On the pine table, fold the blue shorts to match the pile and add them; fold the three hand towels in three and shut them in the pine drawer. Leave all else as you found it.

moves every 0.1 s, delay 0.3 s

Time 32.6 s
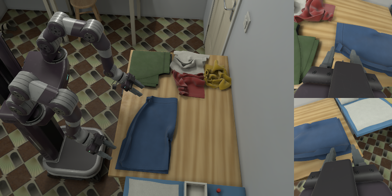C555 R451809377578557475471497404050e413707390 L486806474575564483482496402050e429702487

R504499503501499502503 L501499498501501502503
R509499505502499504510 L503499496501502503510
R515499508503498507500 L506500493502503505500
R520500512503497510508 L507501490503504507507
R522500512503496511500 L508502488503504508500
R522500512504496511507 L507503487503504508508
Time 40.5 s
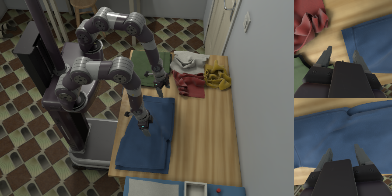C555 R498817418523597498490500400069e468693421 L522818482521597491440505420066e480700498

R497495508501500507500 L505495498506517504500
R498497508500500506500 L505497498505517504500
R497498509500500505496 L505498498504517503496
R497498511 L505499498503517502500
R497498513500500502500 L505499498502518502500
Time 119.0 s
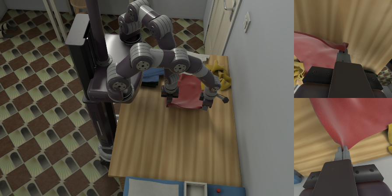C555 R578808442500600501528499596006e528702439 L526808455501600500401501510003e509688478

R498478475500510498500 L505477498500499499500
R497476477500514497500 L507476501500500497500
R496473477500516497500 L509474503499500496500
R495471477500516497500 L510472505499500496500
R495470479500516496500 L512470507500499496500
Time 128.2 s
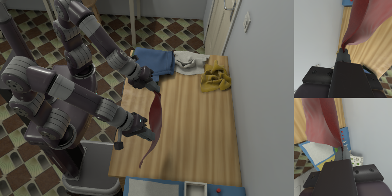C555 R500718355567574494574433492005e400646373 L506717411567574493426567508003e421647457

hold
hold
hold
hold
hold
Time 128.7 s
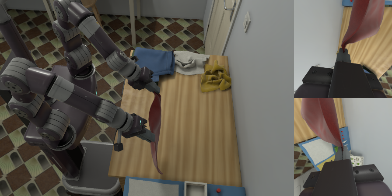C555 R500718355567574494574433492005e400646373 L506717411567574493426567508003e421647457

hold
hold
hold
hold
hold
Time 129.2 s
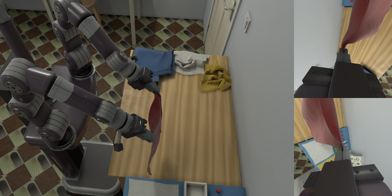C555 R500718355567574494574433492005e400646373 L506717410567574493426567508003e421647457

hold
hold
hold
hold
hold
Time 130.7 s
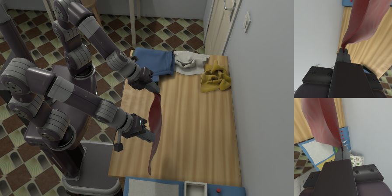C555 R500718355567574494574433492005e400646373 L506717410567574493426567508003e421647457

hold
R506500504 L506499504
R513500508 L513500508
R523502512e523494496 L523501514e504502499
R530504515e517496498 L530501517e515499496
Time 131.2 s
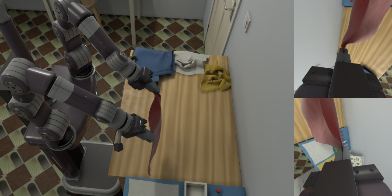C555 R501718355567574494574433492005e401646373 L507717411567574493426567508003e421647457

R533506516 L533503518
R533507514 L532505516500499499500
R531508512 L531505514
R530509511e533504501 L530505512e512505498
R529509508e520502501 L530505510e523508495
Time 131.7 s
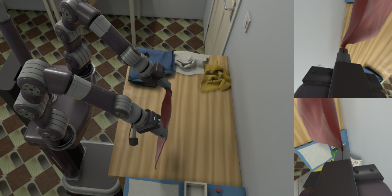C555 R516721362566575494574434492005e416647372 L521719418566574493426567508003e429648455

R529510506499499499500e531509500 L529507508e514505497
R529512502e518507500 L529508504e526510494
R529513500 L529508501
R531514497 L531510499
R532517496 L533512499
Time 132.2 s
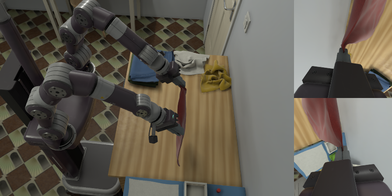C555 R532727365566575494574433493005e432651372 L538723423567574493426567507003e442652453

R530520496 L531515498
R524522496 L525518499500499500500
R513523497500500501500 L514520500500499501500
R503525499501500503500 L503523500500500502500
R494529500501500505500 L493528501500500505500
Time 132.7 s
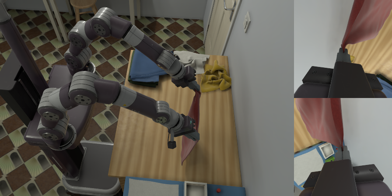C555 R548737364566575494574434493005e448661371 L554731422566575494425566507003e456661449

R488531501500500506500 L488531501500500507500
R485529501500500508500 L485530502501500508500
R483524502501500509500 L482525502501500509500
R479518502501501509500 L476520503501500510500
R475515502501501510500 L471517503501500510500
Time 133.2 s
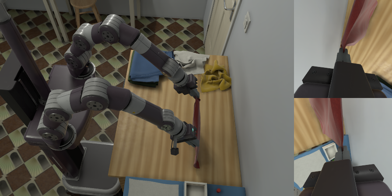C555 R546752364558581495581442493006e455667370 L552746422559581495419559507003e461666447

R472513503501500510500 L467516503501500510500
R470514503501500510500 L466515503501500510500
R470514503501500510500 L465515504501500510500
R471514503500500510500 L465515504501500511500
R471514503500500510500 L467516504501500511500
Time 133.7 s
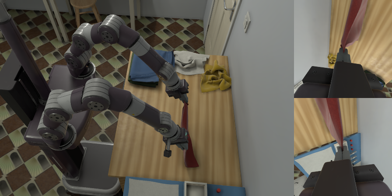C555 R534761365543590496590456491006e454666370 L538756423544590496411544508003e459664447

R472515503501500510500 L468517503501500510500
R473517502501500509500 L470518503500500509500
R473518502501500508500 L471519503500500509500
R473518503501500508500 L471519503501500509500
R474517503501500508500 L471520503501500508500
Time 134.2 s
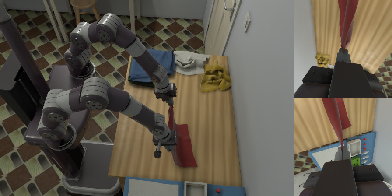C555 R519770366528596497596472491005e453666371 L521765425528596497404528509003e458663447

R474518502500500508500 L472520503501500508500
R474519502500500508500 L472520503501500508500
R474519503501500508500 L472521504501500508500
R474519503501500508500 L473521503500500508500
R474519502501500508500 L473521503500500509500
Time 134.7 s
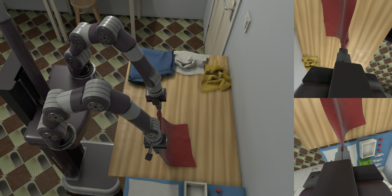C555 R506780367514599498599486490005e455669371 L507776426514599499401514509003e459666445

R474519502501500508500 L473521503500500508500
R475520502500500505500 L473522503500500505500
R475520503 L473522503
R475520503 L474522503
R475520502500500500500 L474522503
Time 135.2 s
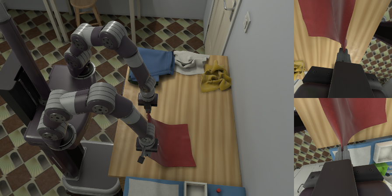C555 R493791369501600500600499490005e458673371 L493788428501600500400501509003e461671443

R475521502 L475523503
R475521502 L475523503
R476521502 L475523503
R476521503 L475523503
R476521503 L475523503
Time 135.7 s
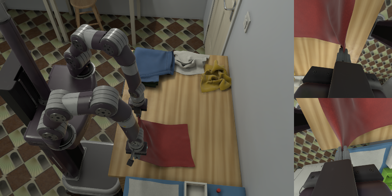C555 R481803370500600500600500490005e459679371 L480801429501600500400501509003e462677439

R476521502 L475523503
R476521502 L476524503
R477520502 L477523502
R482516502 L481518502
R487511502 L487512502
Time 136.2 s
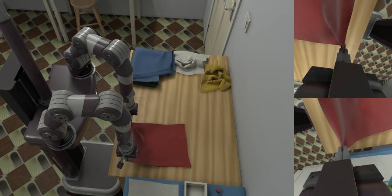C555 R468814371500600500600500490005e462688372 L468814430501600500400501509003e463687433

R493505501 L493506502
hold
hold
hold
hold
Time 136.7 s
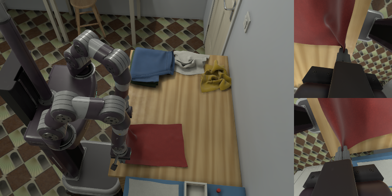C555 R463820372500600500600500490005e463693372 L462820431501600499400501509003e463693430

L499500500501500501500
L499499500
R502496501500499500500 L502495501
R506491501 L507491501500499500500
R510486501500498501500 L512487501500498500500
R514483501500497501500 L516484501500498500500
R517484501500497500500 L519484501500497500500
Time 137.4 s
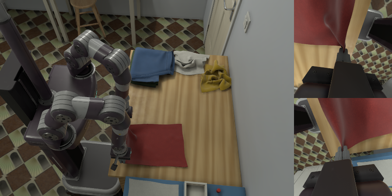C555 R464819372500600500600500491005e463691372 L463819431500600500400500509003e463691431

R518486501500497500500 L520485501500497500500
R519488501500497500500 L520488501500497501500
R519491501500497500500 L520491501501497501500
R520494500500498500500 L520495501500497501500
R520497500500498501500 L520498501500498501500
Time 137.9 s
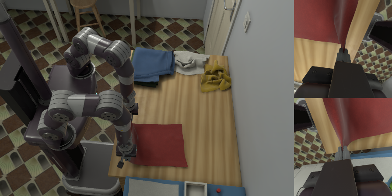C555 R472811372500600500600500496005e462685373 L472811431500600500400500505003e465685436

R521499501500499503500 L522500501500499502500
R522501501500499505500 L523501502501500504500
R523503501500500505500 L524502502500500505500
R524504500500500505500 L523504501500499505500
R523505500500500505500 L522506501500499505500
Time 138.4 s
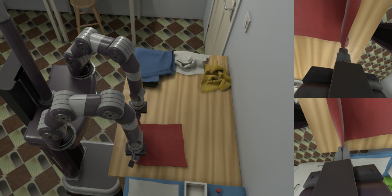C555 R483809372496600500600504499005e465686373 L484810431496600501400496501003e470686440

R521506500500500505500 L520506501500500505500
R518508501500500505500 L519507501500500505500
R516509501500500505500 L516510501500500506500
R515513500500500506500 L514513501500500506500
R514516500500500506500 L513516501500500506500
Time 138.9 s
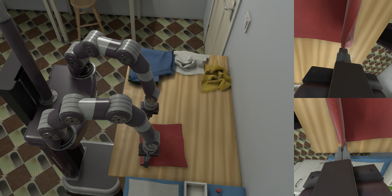C555 R496812372486599500599514499005e471695373 L496812432486599501401486501003e477694442

R513520500500500506500 L513520501500500506500
R511521500500500506500 L511521501500500506500
R508518500499500505500 L507518501500500505500
R504512500499500503500 L504513500500500503500
R501506500 L501506500
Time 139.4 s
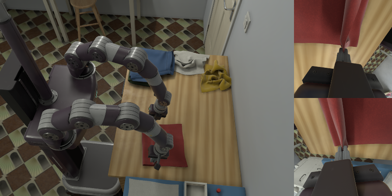C555 R504821372474597501597526499005e477711373 L504821432474597501403474501003e483709443

Re507500499 Le509500499
Le508497500
Le509498499
Le509498499
hold
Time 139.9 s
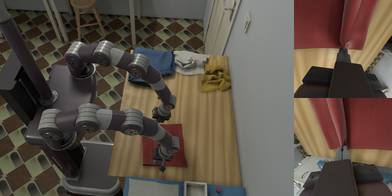C555 R506826372470595500595530499005e480716373 L506826432471596501404471501003e484714444

L499499501
R498499500500500500510 L499499501500500500512
R499500500500500499500
R500500500500500498518 L501500500499500498525
R501499500501500495500 L503499500499499496500
R503498500501500493500 L504497501499499493500
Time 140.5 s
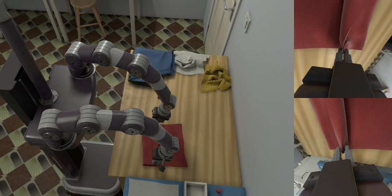C555 R506826372471596500596529499015e480716373 L506826432471596501404471501015e484714444

R506494500500500491500 L507493501499500491500
R509489500500500490504 L509489500500500490504
R512484500500500489500 L512484500500500490500
R514481500500500490500 L514481500500500490500
R512482500500500492500 L512483500500500491500
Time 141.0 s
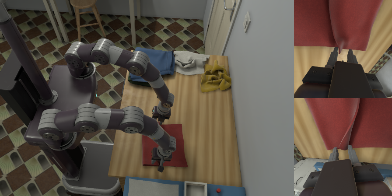C555 R509824372484599501599516499037e479710373 L509824432483599500401483501037e483709444

R509486501500500494500 L509487500500500494500
R505492500 L505492500
hold
hold
hold
